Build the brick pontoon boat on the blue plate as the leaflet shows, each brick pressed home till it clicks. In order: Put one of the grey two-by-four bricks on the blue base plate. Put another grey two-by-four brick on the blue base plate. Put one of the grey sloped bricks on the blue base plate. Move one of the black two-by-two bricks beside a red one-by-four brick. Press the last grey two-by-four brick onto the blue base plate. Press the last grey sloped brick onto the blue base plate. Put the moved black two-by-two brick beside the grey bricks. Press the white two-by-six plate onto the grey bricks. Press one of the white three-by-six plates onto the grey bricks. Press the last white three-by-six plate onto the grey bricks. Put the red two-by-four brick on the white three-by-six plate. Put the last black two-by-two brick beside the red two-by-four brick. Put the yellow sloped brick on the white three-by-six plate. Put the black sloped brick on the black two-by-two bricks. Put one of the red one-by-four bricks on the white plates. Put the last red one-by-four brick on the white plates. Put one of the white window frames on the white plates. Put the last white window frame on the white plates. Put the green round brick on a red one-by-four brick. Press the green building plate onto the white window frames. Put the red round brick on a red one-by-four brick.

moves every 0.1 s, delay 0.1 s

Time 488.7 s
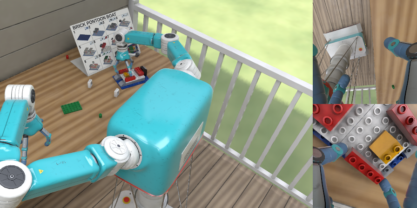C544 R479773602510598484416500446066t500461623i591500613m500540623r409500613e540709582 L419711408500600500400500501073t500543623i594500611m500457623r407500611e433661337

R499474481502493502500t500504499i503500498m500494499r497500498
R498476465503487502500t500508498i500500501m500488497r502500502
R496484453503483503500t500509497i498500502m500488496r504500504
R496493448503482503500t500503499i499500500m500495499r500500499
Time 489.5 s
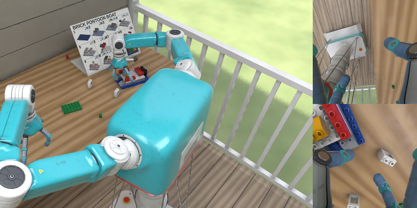C544 R476762569506600497445500417044t500471623i594500610m500528623r407500611e545703583 L419711408500600500400500501073t500543623i594500611m500457623r407500611e433661337

R498510467502484504500r498500498
R499512481501486504500r498500498
R500508492500491502500r496500496
hold
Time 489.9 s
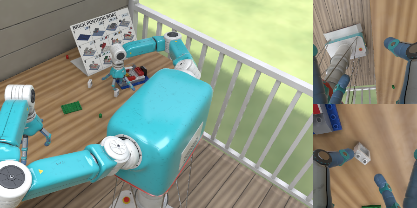C544 R475767557500600500465500406045t500471623i595500610m500529623r409500613e543707582 L419711408500600500400500501073t500543623i594500611m500457623r407500611e433661337

hold
hold
R499505502
R497511504
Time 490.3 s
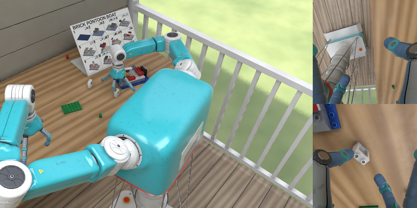C544 R475767557500600499466500406045t500471623i595500610m500529623r408500612e543707582 L419711408500600500400500501073t500543623i594500611m500457623r407500611e433661337

R497515504501500500500
R498516502t500504500i501500499m500495500
R499513500m500494500
R501509500t500505500
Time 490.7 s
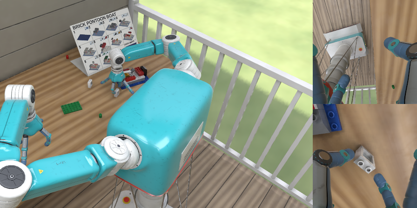C544 R474774558500600500466500406042t500472623i595500610m500528623r408500612e542711582 L419711408500600500400500501073t500543623i594500611m500457623r407500611e433662337

R501504500t500505500m500494500
Rt500505500m500494500
Rt500505500m500494500
Rt500505500m500494499
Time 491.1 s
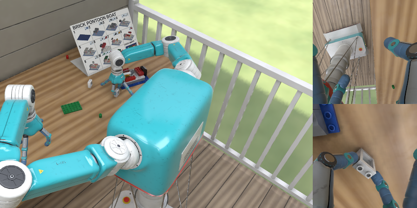C544 R474776558500600500466500406030t500478623i595500610m500521624r408500612e542712581 L419711408500600500400500501073t500543623i594500611m500457623r407500611e433661337

Rt500502499m500495498
Rt500506497i499500500m500490495r498500498
Rt500509495i496500503m500485492r501500501
Ri494500504m500487494r504500503
R500497500t500513494i496500503m500483492
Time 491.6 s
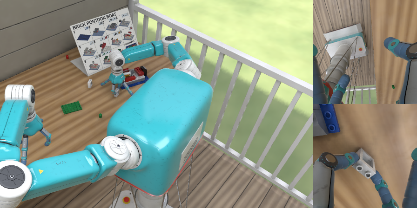C544 R474776558500600500466500406027t500479623i592500613m500519623r409500613e542712581 L419711408500600500400500501073t500543623i594500611m500457623r407500611e433662337

R500489500t500521489m500472483
R501479500500501500500t500528483i501500500m500464473r503500502
R504468502500506500500t500527482i501500500m500463472r505500503
R507462507500511500500r505500503e510477505
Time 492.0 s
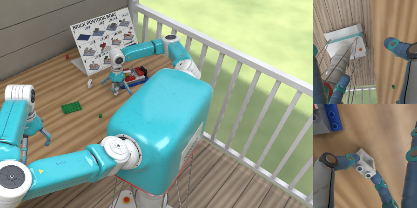C544 R474771558500600500464500407025t500481623i586500617m500519623r413500616e542708582 L419711408500600500400500501073t500543623i594500611m500457623r407500611e433662337

R515464518500514500500t500526483i499500501r505500503
R522472527501515500500r505500503
R528483533501516499500
R531492536500516499500
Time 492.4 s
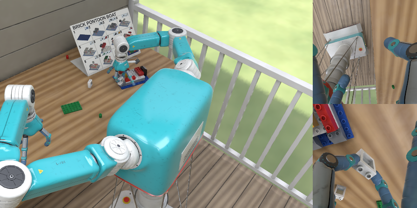C544 R481757567500600501445501416025t500481622i585500618m500519623r419500619e553698584 L419711408500600500400500501073t500543623i594500611m500457623r407500611e433661337

R531497538500516499500
R531499538501516500500
R529503534501516500500
R525506529501515499500
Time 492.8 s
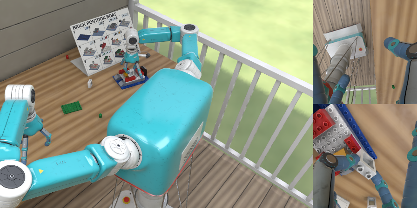C544 R494757583502600501427502432025t500481622i585500618m500519623r420500620e567693583 L419711408500600500400500501073t500543623i594500611m500457623r407500611e433661337

R516510520501513499500
R508513510500511500500
R503508503500506500500
hold
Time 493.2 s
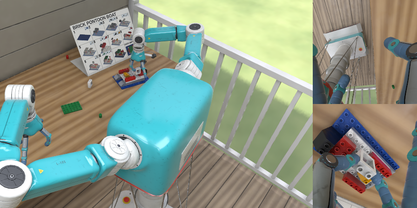C544 R500762591503600501415503447025t500481622i585500618m500519623r420500620e570693583 L419711408500600500400500501073t500543623i594500611m500457623r407500611e433661337

hold
hold
hold
R501502500499500501500
R502505500498499503500
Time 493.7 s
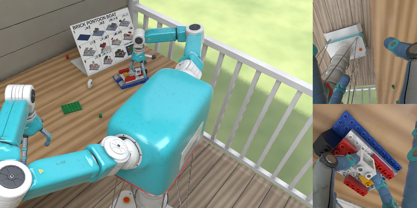C544 R500762591503600501415503447025t500481622i585500618m500519623r420500620e570693583 L419711408500600500400500501073t500543623i594500611m500457623r407500611e433661337

R502507500
R501508499
R500508499
R500508500
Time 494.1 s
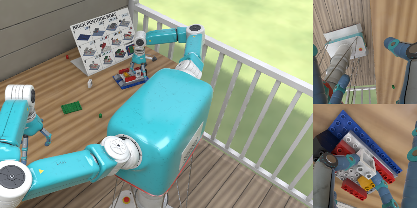C544 R501766590500600500416500446025t500481622i585500618m500519623r420500620e570694583 L419711408500600500400500501073t500543623i594500611m500457623r407500611e433661337

R500506500
R500504500
hold
hold
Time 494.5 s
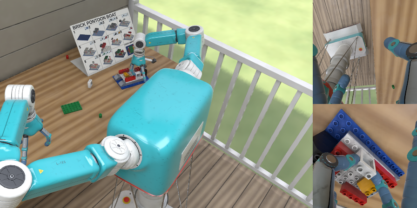C544 R500768591500600500416500446025t500481622i585500618m500519623r420500620e570695583 L419711408500600500400500501073t500543623i594500611m500457623r407500611e433661337

R501503499
R501505499
R501507500
R500507500
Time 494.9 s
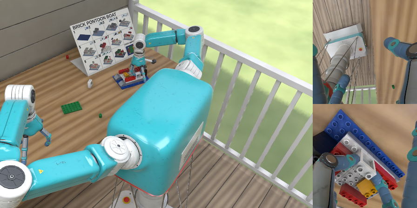C544 R500769591500600500416500446025t500481622i585500618m500519622r420500620e570696583 L419711408500600500400500501073t500543623i594500611m500457623r407500611e433661337

hold
hold
R501502500t500520489m500470482r501500500
R501499500t500507497m500489496
R501499500t500499500m500501500r499500500
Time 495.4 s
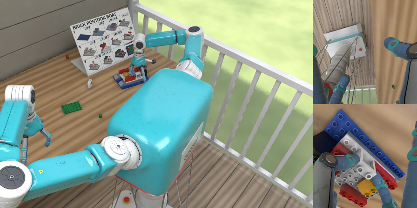C544 R500769591500600500416500446026t500480622i585500618m500519623r422500621e570696583 L419711408500600500400500501073t500543623i594500611m500457623r407500611e433661337

R501499500t500498500m500502500r499500500
Rt500497500m500502500
Rt500497500m500502500
Rm500502500
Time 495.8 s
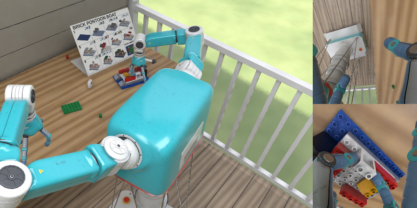C544 R500769591500600500416500446031t500478622i585500618m500522623r420500621e570696583 L419711408500600500400500501073t500543623i594500611m500457623r407500611e433661337

Rt500499500
R500497500t500498500i501500499m500506500r498500499
R499488499t500496500i506500496m500508500r492500495
R495478498t500496501i509500493r492500495
R481475494502494501500t500497501m500503500r488500491
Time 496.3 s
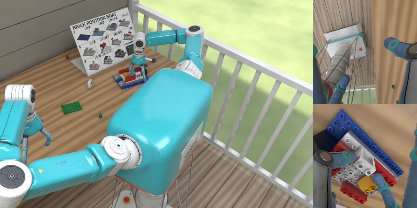C544 R500766591500600500416500446041t500474622i587500616m500528623r417500618e570695583 L419711408500600500400500501073t500543623i594500611m500457623r407500611e433661337

R466478489503488502500i507500495r490500492
R456487486504484503500t500499500
R452494485504483503500t500499500r495500496
R450497484504483504500i501500499e458512500
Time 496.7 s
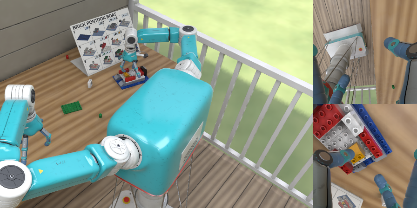C544 R484759586496600504427500432045t500471623i595500610m500530623r406500610e561697584 L419711408500600500400500501073t500543623i594500611m500457623r407500611e433661337

R450498484503483504500i502500498
R450499484503483505500
R450499484503483505500
R450499484503483505500
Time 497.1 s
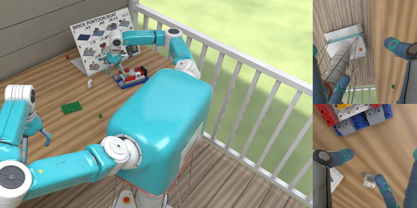C544 R460759579488599507450500414046t500471623i594500610m500530623r404500609e538703582 L419711408500600500400500501073t500543623i594500611m500457623r407500611e433662337

R451501485503484505500
R455507486502484505500
R461512488502483505500
R476517492502484505500
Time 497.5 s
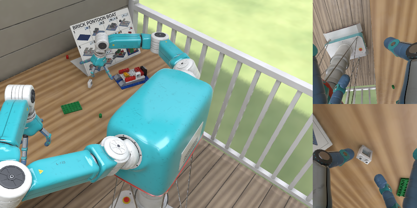C544 R441761573480598506470500405046t500471623i594500610m500530623r404500609e526706578 L419711408500600500400500501073t500543623i594500611m500457623r407500611e433661337

R491519497501488505500i503500497
R499512499500493503500
hold
hold
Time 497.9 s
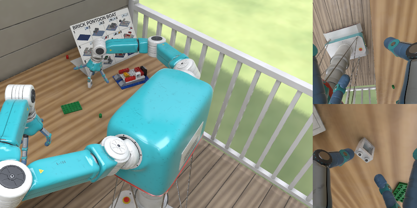C544 R437767572475597504485500401046t500471623i595500610m500530623r404500609e522711576 L419711408500600500400500501073t500543623i594500611m500457623r407500611e433662337

R501499500
hold
hold
R497504501
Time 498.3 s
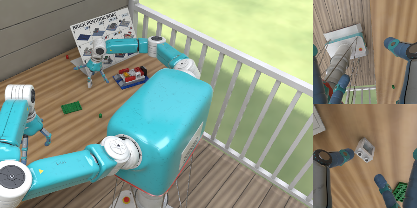C544 R437767572474597504485500401046t500471623i595500610m500530623r404500609e522711576 L419711408500600500400500501073t500543623i594500611m500457623r407500611e433661337

R494511502
R496515502
R498515501t500504500i502500498m500497500
R500512500t500505500m500496500
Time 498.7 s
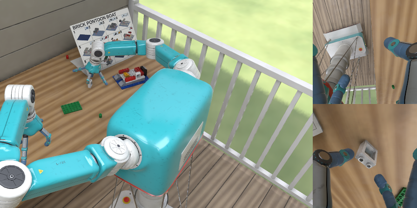C544 R435773573475597504484500401046t500471623i595500610m500530623r404500609e521713574 L419711408500600500400500501073t500543623i594500611m500457623r407500611e433661337

R500508500t500505500m500496500
R500504500t500505500m500496500
Rt500505500m500496500
Rt500505500m500496500
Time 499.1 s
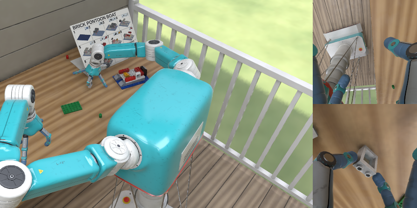C544 R434776573474597504484500401035t500477623i594500610m500525623r404500609e520715573 L419711408500600500400500501073t500543623i594500611m500457623r407500611e433661337

R501499499t500505500m500496500
Rt500505500m500496500
R501499500t500503499i502500498m500496499
Rt500505497i500500499m500491496r502500502
Rt500509495i497500502m500486494r505500504
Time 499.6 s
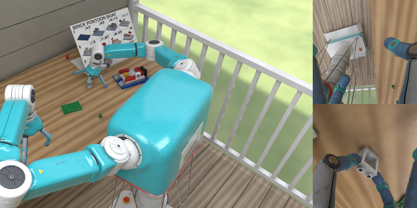C544 R434776573474597504484500401029t500481624i594500610m500523624r404500609e520715573 L419711408500600500400500501073t500543623i594500611m500457623r407500611e433661337

R501497500t500511494i496500503m500483492r506500505
R501487499t500519489i497500502m500472484r506500504
R501476500500499500500t500525483i498500501m500464474r505500504
R502469501500489500500t500525483i499500500m500464474r506500504
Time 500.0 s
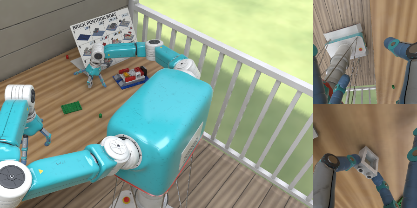C544 R435773573475597504485500401026t500483622i586500617m500521622r411500614e521713574 L419711408500600500400500501073t500543623i594500611m500457623r407500611e433662337

R505467504500479500500t500526483m500464474r506500504
R511470508500474500500i501500499
R517474511500472500500r505500503
R522481514500471500500
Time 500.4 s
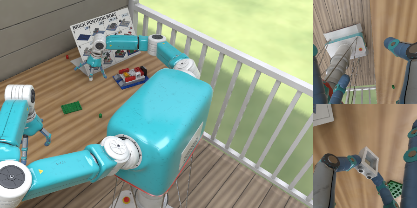C544 R437762574474597497510500401025t500483622i582500619m500521622r416500618e523708577 L419711408500600500400500501073t500543623i594500611m500457623r407500611e433661337

R526487516500471500500m500463474r504500502
R527493517500471500500
R528496518500471500500
R528498518500471499500t500525484r503500501
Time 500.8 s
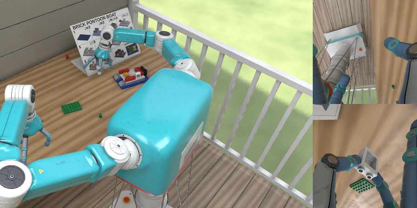C544 R449756582478597486556500417025t500483622i581500620m500521622r421500620e534705581 L419711408500600500400500501073t500543623i594500611m500457623r407500611e433662337

R528498518500471500500
R528499518500471500500r503500501
R528499518500471500500
R527498518500471500500
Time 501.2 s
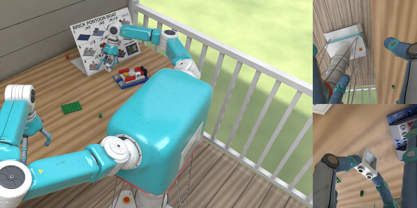C544 R461756590486597478585501448025t500483622i581500620m500521622r424500621e539704582 L419711408500600500400500501073t500543623i594500611m500457623r407500611e433662337

R527498518500471500500
R528499517500471500500
R528499517500471500500
R527499518500471500500
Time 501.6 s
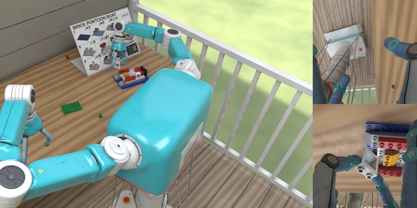C544 R471756596495596474599501484025t500483622i581500620m500521622r424500622e541703583 L419711408500600500400500501073t500543623i594500611m500457623r407500611e433661337

R527500518501471500500
R527502517500471500500
R527505516500472499500
R520510512500475499500
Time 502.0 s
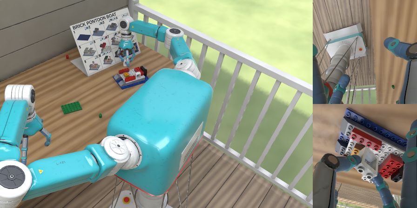C544 R485757605507597475595501532025t500483622i581500620m500521622r424500622e545702583 L419711408500600500400500501073t500543623i594500611m500457623r407500611e433661337

R511512506500480500500
R504508502500488500500
R502503501
hold
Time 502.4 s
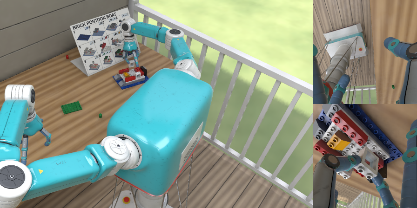C544 R489761608513597477585501553025t500483622i581500620m500521622r424500622e544703583 L419711408500600500400500501073t500543623i594500611m500457623r407500611e433662337

hold
R500501500
R500504500
R500507499
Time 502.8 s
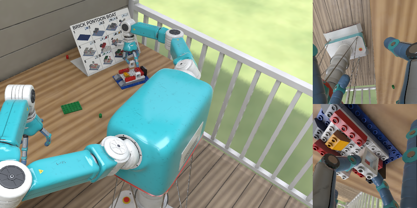C544 R489762608513597478584501554025t500483622i581500620m500521622r424500622e544703583 L419711408500600500400500501073t500543623i594500611m500457623r407500611e433661337

R500508499
R500508499
R500507499
R501506499
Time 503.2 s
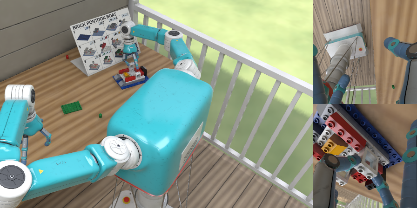C544 R489766608514596478584501554025t500483622i581500620m500521622r424500622e544706583 L419711408500600500400500501073t500543623i594500611m500457623r407500611e433662337

R501504500
hold
hold
R501502499
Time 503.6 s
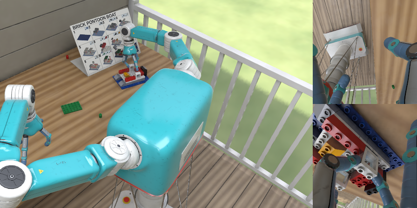C544 R489768608513597478584501554025t500483622i581500620m500521622r424500622e543706583 L419711408500600500400500501073t500543623i594500611m500457623r407500611e433661337

R501505499
R501507499
R501507499
R501506499500500499500
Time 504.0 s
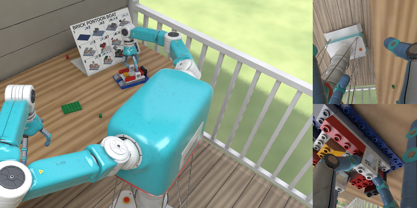C544 R489769608513597478585501553025t500483622i581500620m500521622r424500622e543707583 L419711408500600500400500501073t500543623i594500611m500457623r407500611e433661337

hold
hold
R501502500t500513494i502500499m500479490
R501498500t500499500i501500500m500499500
Rt500499500m500501500
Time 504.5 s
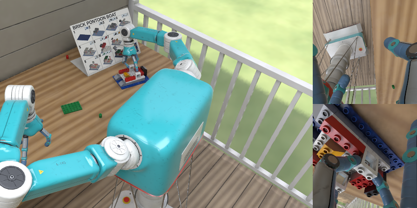C544 R489769608514597478585500553025t500483622i581500620m500522622r424500622e543707582 L419711408500600500400500501073t500543623i594500611m500457623r407500611e433662337

Rt500498500m500502500
Rt500497500i499500500m500503500
Rt500497500i501500500r499500499
Rt500496500i502500499m500502500r496500498
Rt500496500i501500500m500499500
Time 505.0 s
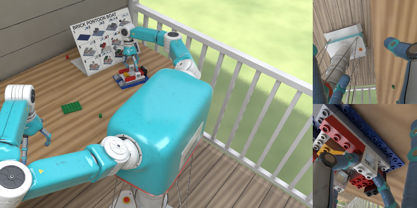C544 R489769608514596478585500553033t500479622i581500620m500525623r424500621e543707583 L419711408500600500400500501073t500543623i594500611m500457623r407500611e433662337

R501496500t500499501i513500490m500497501r480500487
R501488500t500501501i514500489m500496501r482500488
R500476499t500502500i512500491m500496499r486500491
R498465495501499501500t500511496i502500498m500485494r498500499
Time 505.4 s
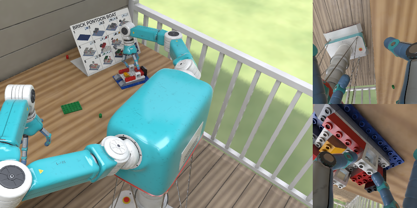C544 R489766608514596478585500553032t500477623i592500612m500523624r407500611e543706583 L419711408500600500400500501073t500543623i594500611m500457623r407500611e433662337

R497458490502497502500t500501500i502500498m500499500r498500499
R493461478502497502500
R489469465502497501500
R486482457503496501500
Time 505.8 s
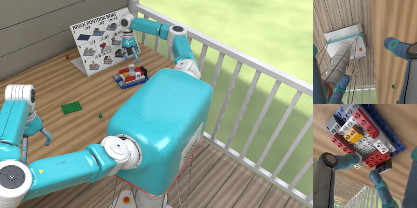C544 R487750601512597481582501557026t500480623i593500612m500519623r405500609e547699584 L419711408500600500400500501073t500543623i594500611m500457623r407500611e433661337

R484491453502496502500
R483497451502496502500
R483498451502496502500
R483499451502496502500
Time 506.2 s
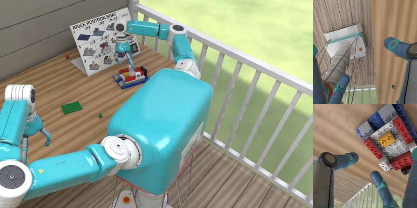C544 R480747580511598486579500562029t500479623i593500612m500521623r404500608e547697584 L419711408500600500400500501073t500543623i594500611m500457623r407500611e433661337

R484499451502497502500
R484499451502497502500
R484498451501496502500
R484499451501496502500
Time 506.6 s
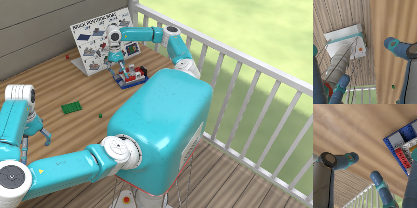C544 R472747559509599490575500566029t500479623i593500612m500521623r404500608e539699582 L419711408500600500400500501073t500543623i594500611m500457623r407500611e433661337

R483499451502496503500
R483499451502496503500
R484499451502496502500
R484502451502496502500
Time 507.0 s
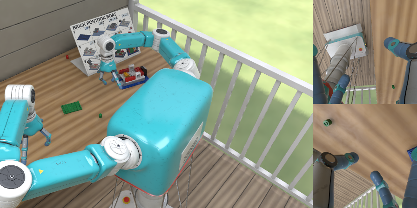C544 R465747538506600493571500570029t500479623i593500612m500521623r404500608e526702578 L419711408500600500400500501073t500543623i594500611m500457623r407500611e433661337

R485508453502497503500
R487520459502497503500
R490532468502496502500
R494540480502496502500
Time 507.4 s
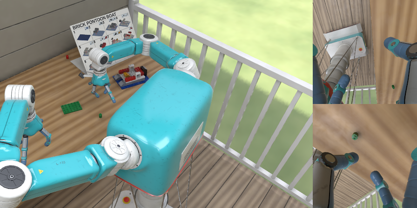C544 R459753519503600497567500574029t500479623i593500612m500521623r404500608e512706570 L419711408500600500400500501073t500543623i594500611m500457623r407500611e433661337

R498542491502496503500
R501534497501496503500
R501524499501497502500
R501512500
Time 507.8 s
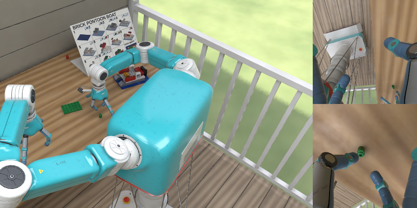C544 R457770516500600499563501578029t500479623i593500612m500521623r404500608e509715567 L419711408500600500400500501073t500543623i594500611m500457623r407500611e433662337

hold
hold
hold
R501505496
R503511493
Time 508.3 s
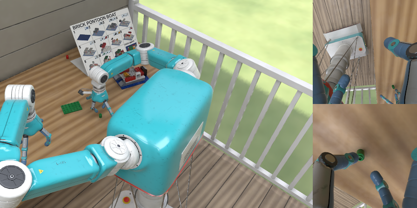C544 R457772516500600500563500578029t500479623i593500612m500521623r404500608e509717566 L419711408500600500400500501073t500543623i594500611m500457623r407500611e433661337

R503514495
R502515498t500504500m500496500
R501513499m500495500
R500509499t500505500m500495500
